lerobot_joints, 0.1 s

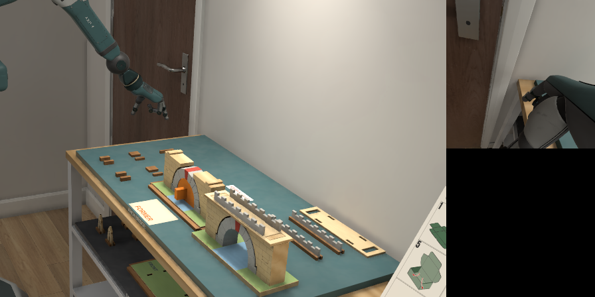R joints -86 60 84 -2 35, 71 683 74, -34 13 -93, 51 85 -7, 70, tips 15 -12 123, 15 103 124, 6 43 74. Torso joints 731. Base. Camera 1969 -173 732, -80 49 -35, 50 86 7
{"j1.pos": -86.4, "j2.pos": 59.6, "j3.pos": 83.8, "j4.pos": -1.6, "j5.pos": 35.2, "grip.pos": 73, "thumb_x.pos": 15.1, "thumb_y.pos": -12.1, "thumb_z.pos": 122.9, "index_x.pos": 15.1, "index_y.pos": 103.4, "index_z.pos": 124.5, "middle_x.pos": 6.2, "middle_y.pos": 43.2, "middle_z.pos": 73.9, "t1.pos": 730.8, "forward.pos": 0.0, "left.pos": 0.0, "turn_left.pos": 0.0}

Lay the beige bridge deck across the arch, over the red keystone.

{"j1.pos": -86.3, "j2.pos": 59.6, "j3.pos": 83.8, "j4.pos": -1.6, "j5.pos": 35.1, "grip.pos": 73, "thumb_x.pos": 15.2, "thumb_y.pos": -11.9, "thumb_z.pos": 123.1, "index_x.pos": 15.1, "index_y.pos": 105.7, "index_z.pos": 124.2, "middle_x.pos": 6.3, "middle_y.pos": 43.2, "middle_z.pos": 74.0, "t1.pos": 730.8, "forward.pos": 4.9, "left.pos": 0.0, "turn_left.pos": 0.0}
